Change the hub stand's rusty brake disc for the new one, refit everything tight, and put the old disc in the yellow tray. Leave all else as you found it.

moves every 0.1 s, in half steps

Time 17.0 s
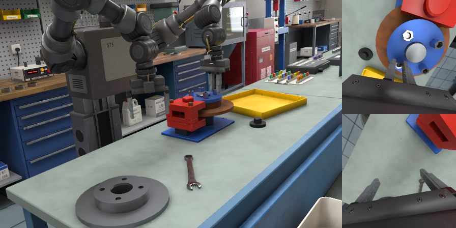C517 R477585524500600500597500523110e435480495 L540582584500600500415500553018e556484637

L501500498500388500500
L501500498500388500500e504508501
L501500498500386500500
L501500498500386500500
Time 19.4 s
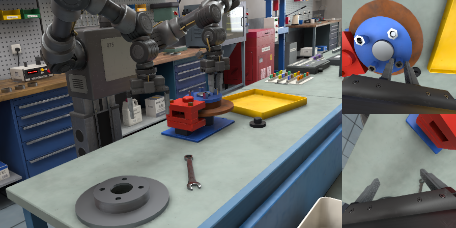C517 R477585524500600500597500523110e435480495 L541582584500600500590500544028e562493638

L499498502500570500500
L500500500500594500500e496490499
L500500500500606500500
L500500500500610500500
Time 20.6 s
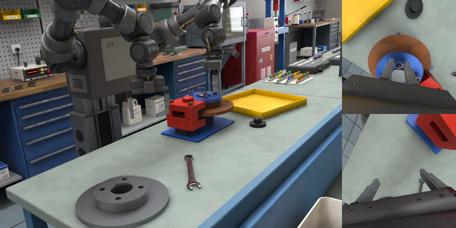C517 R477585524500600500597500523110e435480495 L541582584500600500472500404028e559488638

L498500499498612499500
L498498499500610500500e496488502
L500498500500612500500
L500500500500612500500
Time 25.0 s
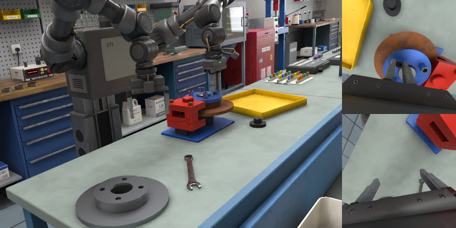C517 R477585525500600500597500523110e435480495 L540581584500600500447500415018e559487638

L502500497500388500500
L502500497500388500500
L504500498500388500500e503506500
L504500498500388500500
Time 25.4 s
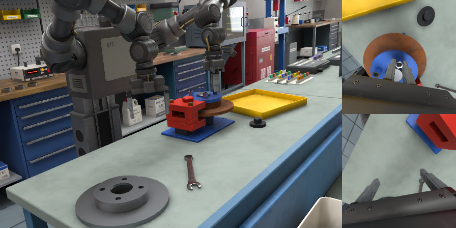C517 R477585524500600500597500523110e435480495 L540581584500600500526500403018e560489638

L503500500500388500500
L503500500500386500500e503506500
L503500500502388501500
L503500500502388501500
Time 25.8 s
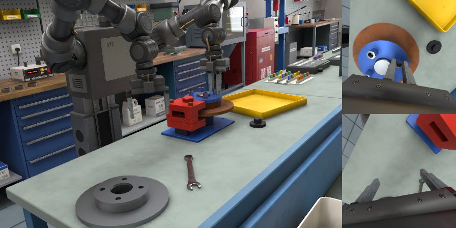C517 R477585524500600500597500523110e435480495 L540581584500600500589500455018e561490638

L503500500500388500500e503508500
L502500501500388500500
L502500501502400501500
L502500501502414501510
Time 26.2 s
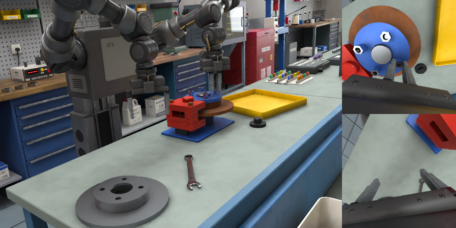C517 R477585524500600500597500523110e435480495 L540581584500600500595500531018e562492638

L500500500500448500500e500500500
hold
hold
L500500500500506500500
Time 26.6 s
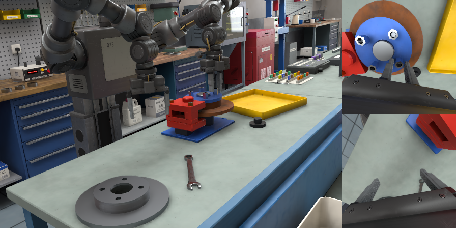C517 R477585524500600500597500523110e435480495 L540581584500600500590500545028e562492638

L500500500500536500500
L500500500500570500500
L499500502500594500500e496492499
L499500502500606500500
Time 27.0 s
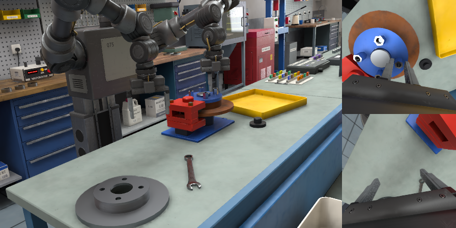C517 R477585524500600500597500523110e435480495 L540581584500600500600500491028e561492638

L500498500500612500500
L500498500500612500500e494490498
L500500500500612500500
L500500500500612500500
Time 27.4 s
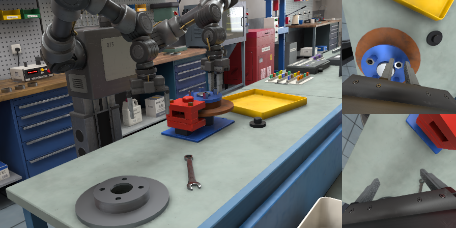C517 R477585524500600500597500523110e435480495 L540581584500600500560500420028e560490638

L500500500500612500500e494490501
L500500500498612499500
L500500500498610499500
L499500502500610500500e496488502
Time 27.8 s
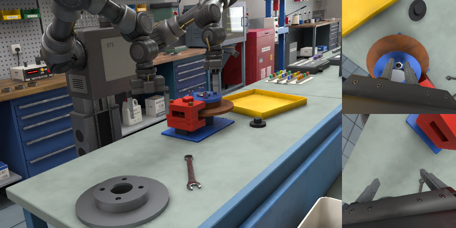C517 R477585524500600500597500523110e435480495 L540581584500600500482500402028e559489638

L500500500500612500500
L500500500500614500500
L500498500500612500500e493490499
L500498500500610500500
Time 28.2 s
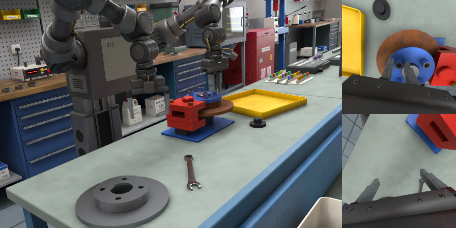C517 R477585524500600500597500523110e435480495 L541581584500600500414500448028e558486638

L500500500500610500500
L500500500500610500500e496488502
L500500500499612502500
L500500500500612500500
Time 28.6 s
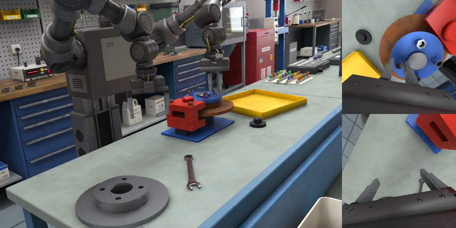C517 R477585524500600500597500523110e435480495 L540581584499600500404499528028e557484637

L500500500498610499500e493490499
L500498500498612499500
L499498502500612500500
L500500500500610500500e492490497
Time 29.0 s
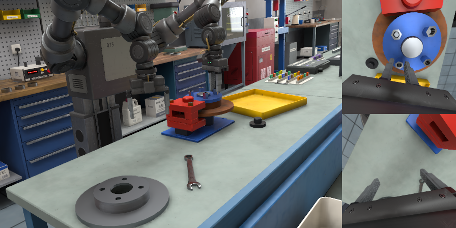C517 R477585524500600500597500523110e435480495 L540581584500600500456500590028e556483637

L500500500500602500500
L500500500500588500500
L500500500500550500500
L500500500500518500500
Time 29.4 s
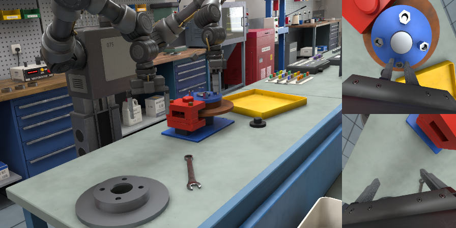C517 R477585524500600500597500523110e435480495 L540581584500600500506500600028e555481637

hold
L500500500500498500482
hold
hold
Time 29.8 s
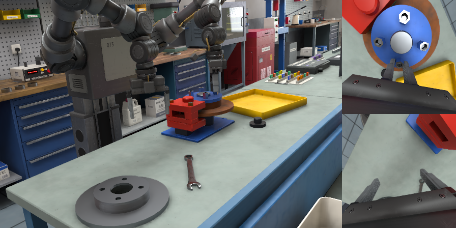C517 R477585524500600500597500523110e435480495 L540581584500600500505500600019e555481637

hold
hold
hold
L498500499500500500492
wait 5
L498500499500466500500
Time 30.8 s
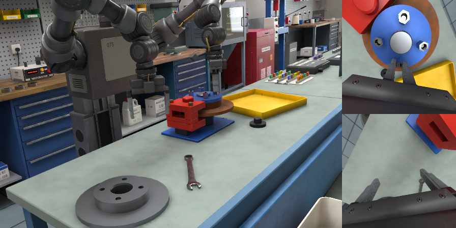C517 R477585524500600500597500523110e435480495 L540581584500600500505500600018e555481637

L498500499500428500500e503502502
L498500499500404500500
L500500497500394500500
L500500497500390500500e506508502
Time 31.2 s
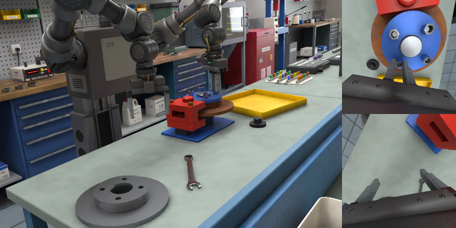C517 R477585524500600500597500523110e435480495 L540581584500600500443500582018e556483637

L500500497500388500500
L500500497500388500500
L500500497500390500500e506506502
L500500497500388500500
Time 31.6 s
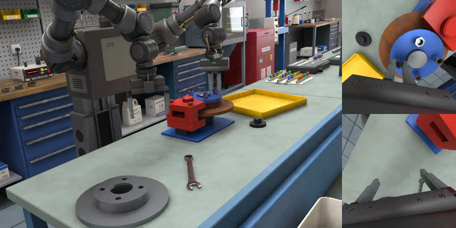C517 R477585525500600500597500523110e435480495 L540581584500600500401500514018e557485637

L500500497500388500500
L501500498500388500500e505506504
L502500497500388500500
L502500497500388500500
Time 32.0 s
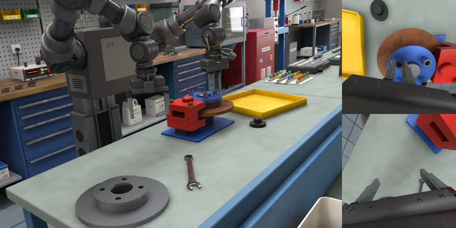C517 R477585524500600500597500523110e435480495 L540581584500600500423500436018e558486638

L502500497500388500500e506508502
L502500497500388500500
L502500497500388500500
L502500497500388500500e504506501
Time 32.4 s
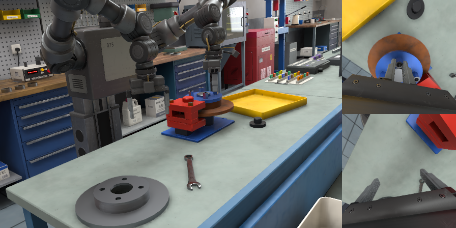C517 R477585524500600500597500523110e435480495 L540581584500600500496500400018e559489638

L503500500500390500500
L503500500500390500500
L503500500500388500500e504506501
L503500500500388500500
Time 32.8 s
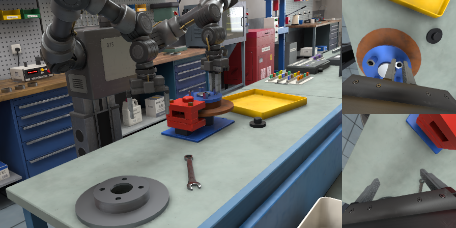C517 R477585524500600500597500523110e435480495 L540581584500600500572500430018e560490638

L503500500500390500500
L503500500500388500500e502506501
L502500501500390500500
L502500501500398500500
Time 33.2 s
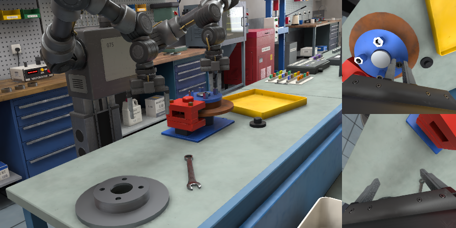C517 R477585524500600500597500523110e435480495 L540581584500600500600500506018e561491638

L500500500502414501510
L500500500500448500500
L500500500500482500500
hold
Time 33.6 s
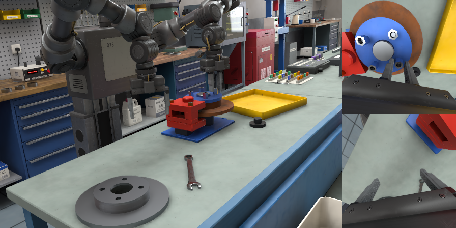C517 R477585524500600500597500523110e435480495 L540581584500600500589500545028e562493638

L500500500500506500500
L500500500500536500500e497492500
L500498500500570500500
L500498500500594500500
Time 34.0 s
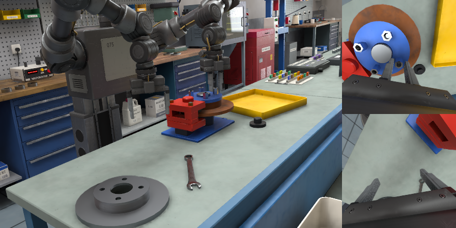C517 R477585524500600500597500523110e435480495 L541581584500600500598500520028e561492638

L500500500500606500500e494490501
L500500500500610500500
L499500502500610500500
L499500502500612500500e496492499
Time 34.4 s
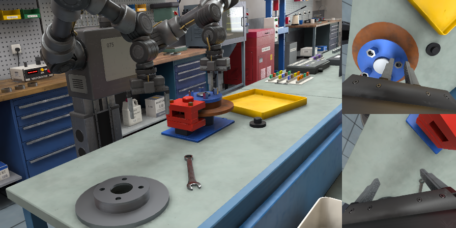C517 R477585524500600500597500523110e435480495 L540581584500600500582500443028e561490638

L500500500500612500500
L500498500500612500500
L500500500500612500500e494488501
L500500500498610499500
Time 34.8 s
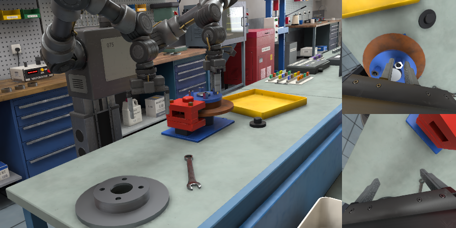C517 R477585524500600500597500523110e435480495 L541581584500600500512501401028e559488638

L500500500498610499500
L500500500500612500500e494488501
L500500500500612500500
L498498499500612500500
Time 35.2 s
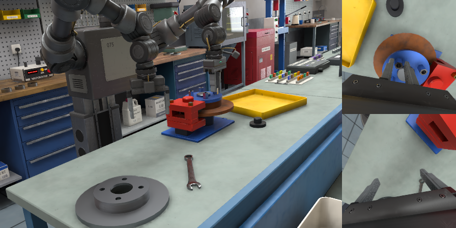C517 R477585524500600500597500523110e435480495 L541581584500600500435500424028e558486638

L500500500500610500500
L500500500500612500500e494490501
L500500500500612500500
L500498500500610500500
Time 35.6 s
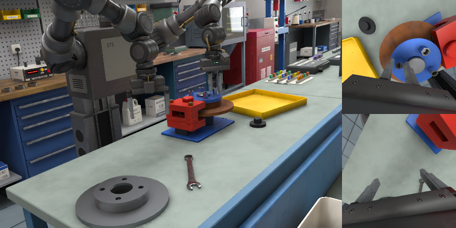C517 R477585524500600500597500523110e435480495 L540581584500600500400500497028e557485637

L500498500500610500500e494490501
L500500500499610502500
L500500500499612502500e493490499
L500500500500610500500
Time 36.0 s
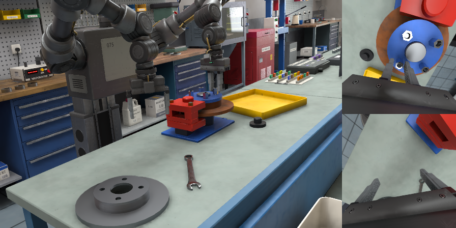C517 R477585524500600500597500523110e435480495 L541581584500600500430500572028e556483638

L499500502500610500500
L499500502500600500500
L500500500500586500500e493488499
L500500500500552500500
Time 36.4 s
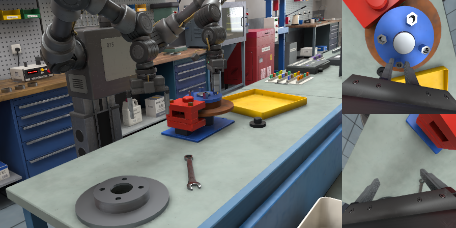C517 R477585524500600500597500523110e435480495 L541581584500600500498500600028e555481637

L500498500500518500500
hold
L500500500500500500482
hold
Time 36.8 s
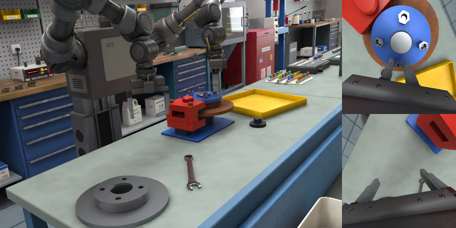C517 R477585524500600500597500523110e435480495 L541581584500600500506500600028e554481637

hold
hold
hold
L498500499500500500492
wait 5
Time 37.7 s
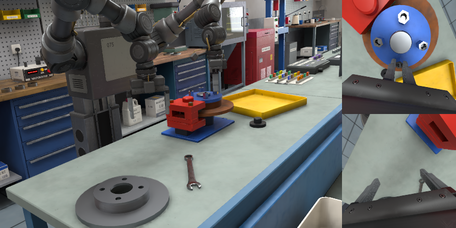C517 R477585524500600500597500523110e435480495 L541581584500600500506500600018e554481637

L498500499500464500500
L498500499500426500500
L498500499500404500500
L498500499500394500500e506506502
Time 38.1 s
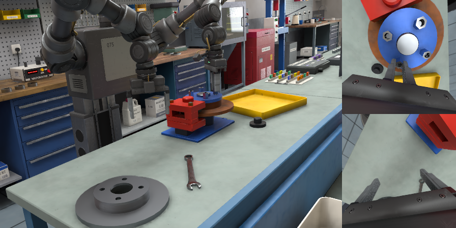C517 R477585524500600500597500523110e435480495 L540581584500600500462500592018e555482637

L500500497500388500500
L500500497500386500500
L500500497500390500500
L500500497500390500500e503504500
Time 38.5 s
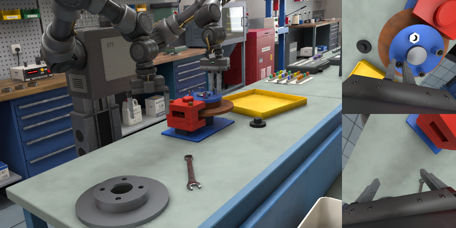C517 R477585525500600500597500523110e435480495 L540581584500600500406500534018e557484638

L500500497500388500500
L500500497500386500500
L502500497500386500500
L502500497500388500500e503506500
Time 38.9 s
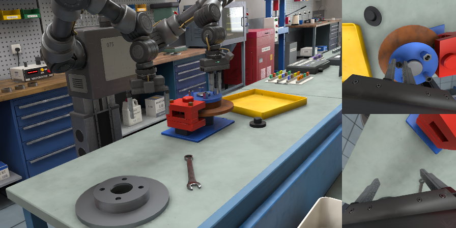C517 R477585524500600500597500523110e435480495 L540581584500600500412500453018e558486638

L502500497500390500500
L502500497500388500500
L502500497500388500500e503506500
L502500497500388500500
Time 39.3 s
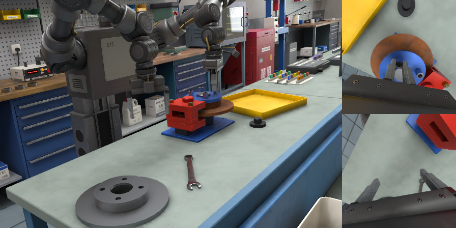C517 R477585524500600500597500523110e435480495 L540581584500600500475500403018e559487638

L504500498500388500500
L503500500500390500500
L503500500502386501500e504506501
L503500500502388501500
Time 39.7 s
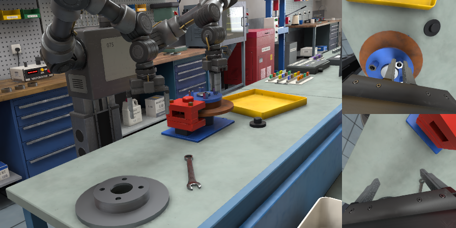C517 R477585524500600500597500523110e435480495 L540581584500600500556500417018e560489638

L503500500500388500500
L503500500500388500500e504506501
L503500500500388500500
L502500501500390500500
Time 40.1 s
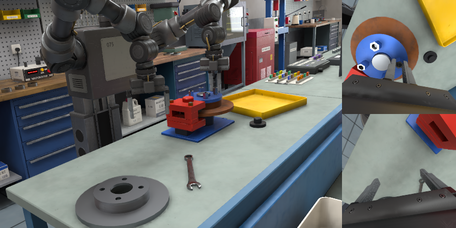C517 R477585524500600500597500523110e435480495 L540581584500600500599500486018e561491638

L502500501500400500500
L502500501500412500510e500502500
L500500500500448500500
hold
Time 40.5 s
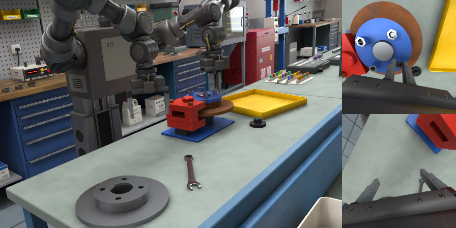C517 R477585524500600500597500523110e435480495 L540581584500600500590500544022e562492638

hold
L500500500500506500500
L500498500500536500500
L500498500500570500500
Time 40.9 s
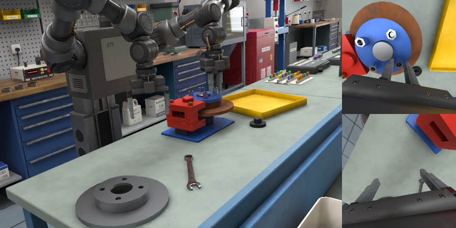C517 R477585524500600500597500523110e435480495 L540581584500600500594500535028e561492638

L500500500500594500500
L499500502500606500500e494490501
L500500500500612500500
L500500500500612500500
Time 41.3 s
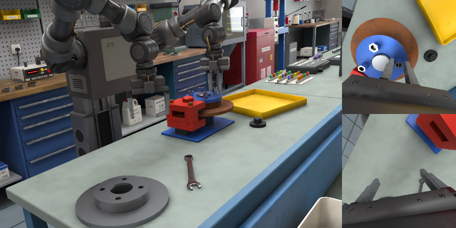C517 R477585524500600500597500523110e435480495 L541581584500600500592500461028e561491638

L500500500500612500500e494490498
L500500500500610500500
L500498500498610499500
L500500500498612499500e494490501
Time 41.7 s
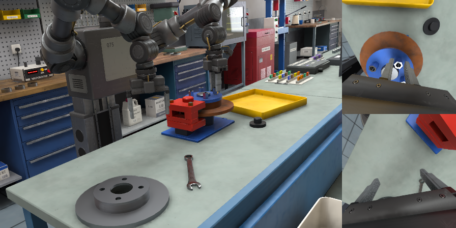C517 R477585524500600500597500523110e435480495 L540581584500600500533500406028e560489638

L499500502500612500500
L499500502500612500500
L500500500500610500500e494490501
L500500500500612500500
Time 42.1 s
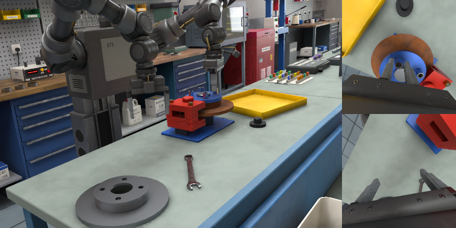C517 R477585524500600500597500523110e435480495 L540581584500600500452500412028e559487638

L500498500500612500500
L500498500500612500500e496490499
L500500500500612500500
L500500500500612500500e493488499
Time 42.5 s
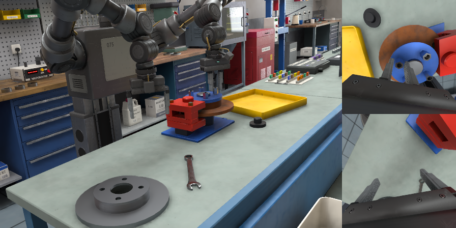C517 R477585524500600500597500523110e435480495 L540581584500600500403500476028e557485638

L500500500499612502500
L500500500499612502500
L500500500500610500500e494490498
L500500500498612499500
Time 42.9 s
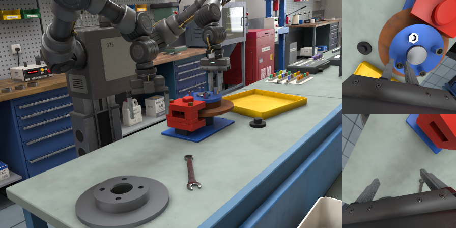C517 R477585524500600500597500523110e435480495 L541581584500600500417500556028e556483637

L500500500500612500500
L498498499500610500500e491488498
L500498500500602500500
L499500502500586500500
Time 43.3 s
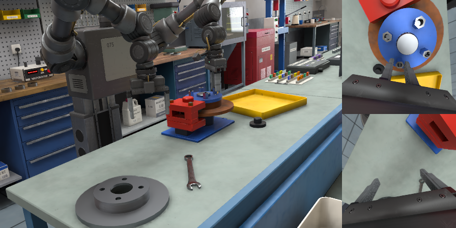C517 R477585524500600500597500523110e435480495 L541581584500600500483500599028e555481637

L500500500500550500500
L500500500500518500500
hold
L500500500500500500482
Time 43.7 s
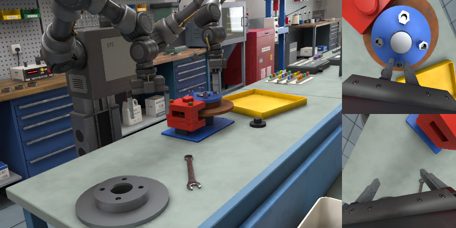C517 R477585524500600500597500523110e435480495 L540581584500600500506500600028e555481637

hold
hold
hold
hold
hold
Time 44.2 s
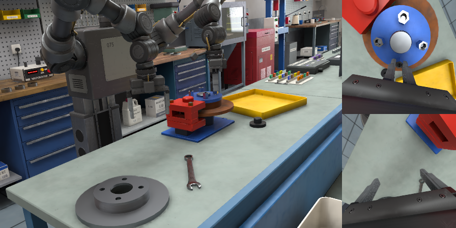C517 R477585524500600500597500523110e435480495 L541581584500600500506500600018e555481637

L498500499500500500492
hold
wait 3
L498500499499482502500
L498500499499458502500
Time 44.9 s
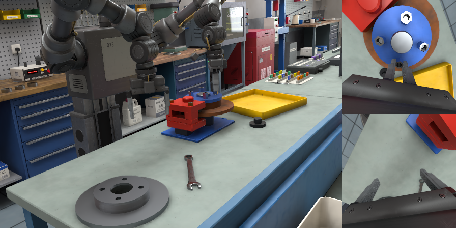C517 R477585524500600500597500523110e435480495 L541581584500600500496500600018e555481637

L498500499500428500500e502502501
L498500499500404500500
L498500499500392500500
L500500497500392500500e506506502
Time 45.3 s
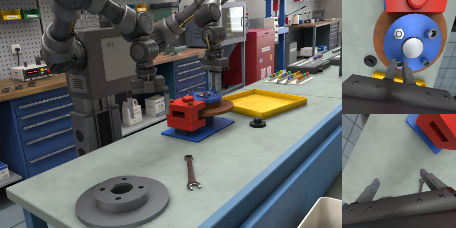C517 R477585524500600500597500523110e435480495 L540581584500600500433500574018e556483638

L500500497500388500500
L500500497500388500500
L500500497500388500500e506506502
L500500497500390500500
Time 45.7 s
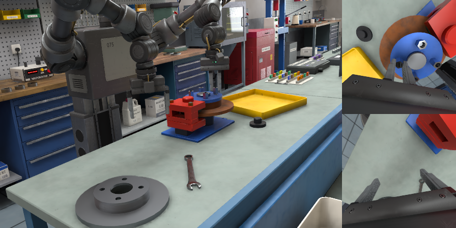C517 R477585525500600500597500523110e435480495 L540581584500600500400500501018e557484638

L501500496500390500500
L502500497500388500500
L502500497500390500500e503506500
L502500497500388500500
